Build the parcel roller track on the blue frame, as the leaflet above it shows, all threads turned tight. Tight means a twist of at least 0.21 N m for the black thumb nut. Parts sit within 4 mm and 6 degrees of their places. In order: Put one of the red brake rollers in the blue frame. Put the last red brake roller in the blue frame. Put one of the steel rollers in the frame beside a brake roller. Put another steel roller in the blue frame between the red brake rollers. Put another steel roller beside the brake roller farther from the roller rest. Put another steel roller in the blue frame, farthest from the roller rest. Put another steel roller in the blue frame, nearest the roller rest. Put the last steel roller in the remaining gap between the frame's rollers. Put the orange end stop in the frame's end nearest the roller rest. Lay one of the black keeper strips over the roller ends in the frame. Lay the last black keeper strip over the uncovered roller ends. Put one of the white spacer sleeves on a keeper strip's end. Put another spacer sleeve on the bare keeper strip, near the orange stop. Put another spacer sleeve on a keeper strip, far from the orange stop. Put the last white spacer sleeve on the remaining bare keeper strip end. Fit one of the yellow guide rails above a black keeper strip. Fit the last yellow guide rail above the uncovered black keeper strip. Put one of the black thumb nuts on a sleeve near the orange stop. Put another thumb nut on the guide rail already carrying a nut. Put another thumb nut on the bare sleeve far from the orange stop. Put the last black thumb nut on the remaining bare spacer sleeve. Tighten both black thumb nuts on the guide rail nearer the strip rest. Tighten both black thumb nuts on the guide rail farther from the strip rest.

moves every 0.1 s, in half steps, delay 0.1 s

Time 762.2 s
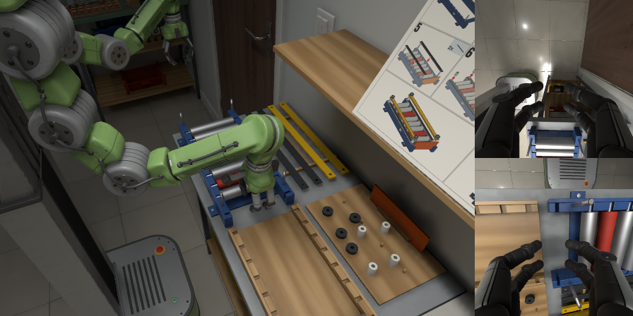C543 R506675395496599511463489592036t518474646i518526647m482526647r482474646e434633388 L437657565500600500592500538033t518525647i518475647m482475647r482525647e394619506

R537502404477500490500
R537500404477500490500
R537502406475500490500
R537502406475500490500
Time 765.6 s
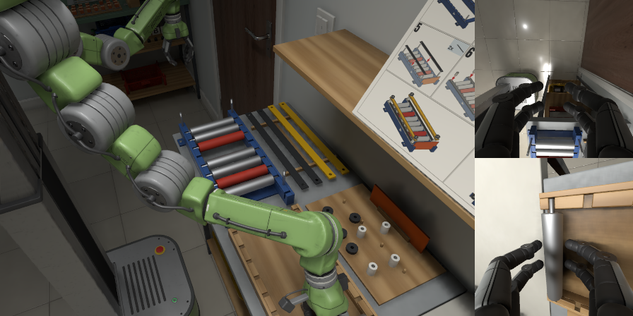C543 R538690318515592464466539585033t518476646i518525647m482525647r482475646e457624370 L438657565500600500592500538033t518525647i518475647m482475647r482525647e394619506

Rt500502500i500495500m500495500r500505500
Rt500504499i500493498m500493498r500506498
Rt500514495i500480492m500480492r500520492
Rt500523490i500469485m500469485r500532485
Rt500525489i500466483m500466483r500535482
Rt500524489
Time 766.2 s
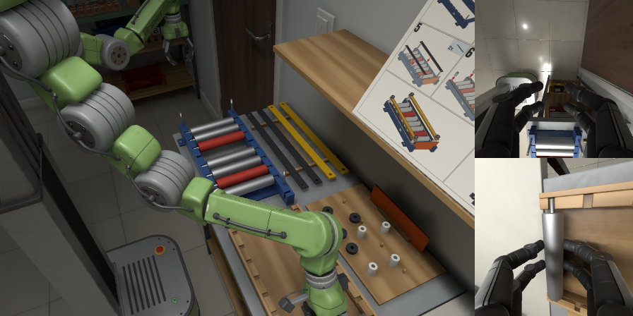C543 R538690318515592464466539585024t518480646i518520646m482520646r482480646e457624370 L438657565500600500592500538033t518525647i518475647m482475647r482525647e394619506

hold
R498496500m500466483r500533483
R496488502
R495476507
R490462521502500500500
R483452538
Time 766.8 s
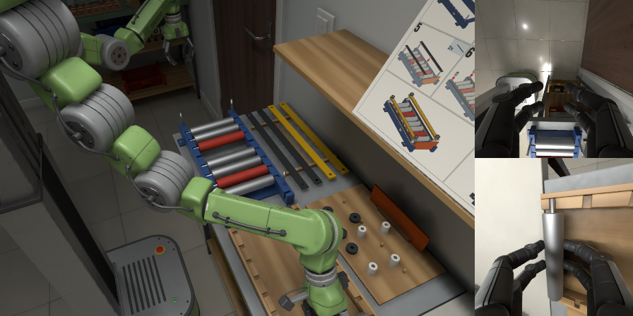C543 R537687319515592464466539585024t518480646i518520646m482520646r482480646e455625371 L438657565500600500592500538033t518525647i518475647m482475647r482525647e394619506

R474456563506500501500
R464466584511500505500
R460472592511500505500
R459476594513500505500
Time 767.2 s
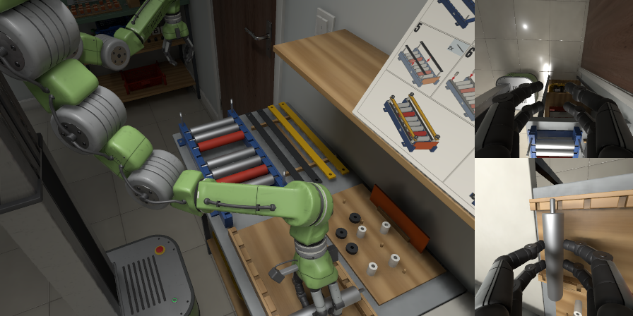C543 R531678334513594469465534587024t518480646i518520646m482520646r482480646e448629377 L438657565500600500592500538033t518525647i518475647m482475647r482525647e394619506

R459478596513500507500
R459478598513502507500
R459478598513502505500
R459478596513500505500
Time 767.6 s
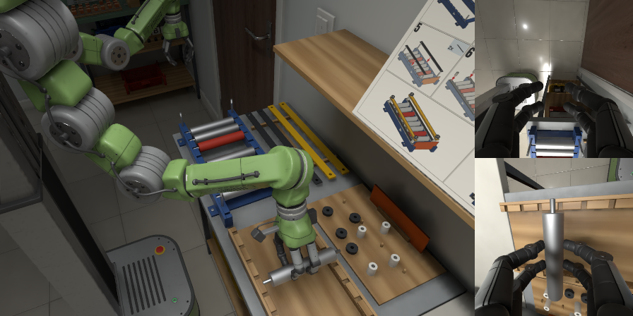C543 R522674356510597477464525590024t518480646i518520646m482520646r482480646e441631383 L438657565500600500592500538033t518525647i518475647m482475647r482525647e394619506

R459478596515500507500
R459478596515500507500
R459478598513500507500
R459480596513500507500
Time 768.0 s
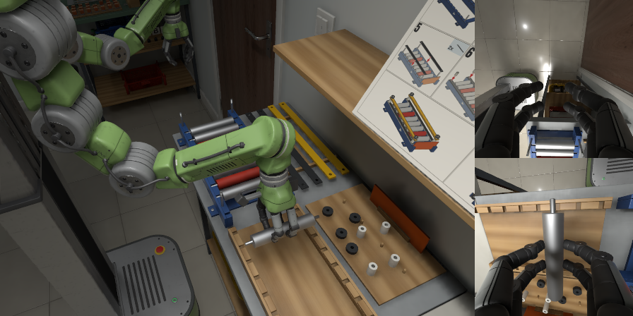C543 R514669377506599486463515592024t518480646i518520646m482520646r482480646e436631388 L438657565500600500592500538033t518525647i518475647m482475647r482525647e394619506

R459480598514500505500
R459482596513500505500
R457488598511500505500
R459494598511500505500
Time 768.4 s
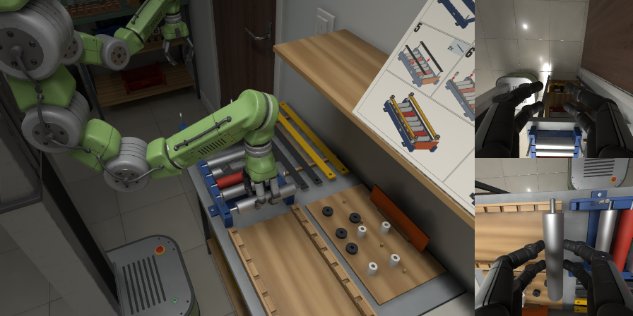C543 R505666398503600494463506593024t518480646i518520646m482520646r482480646e431631391 L438657565500600500592500538033t518525647i518475647m482475647r482525647e394619506

R459500598508500503500
R459504596506500503500
R459510598
R459514598504500502500
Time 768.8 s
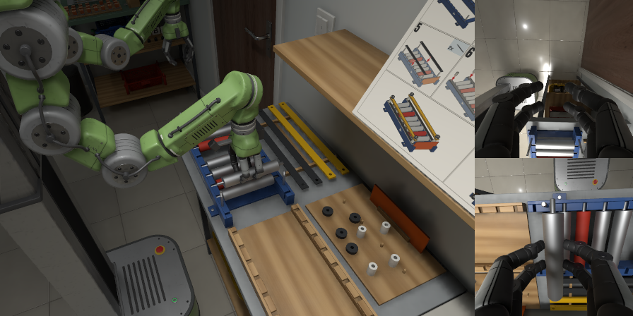C543 R496666420500600499463501593024t518480646i518520646m482520646r482480646e429632395 L437657565500600500592500538033t518525647i518475647m482475647r482525647e394619506

R459518598
R459518598
R459518598
R459518596
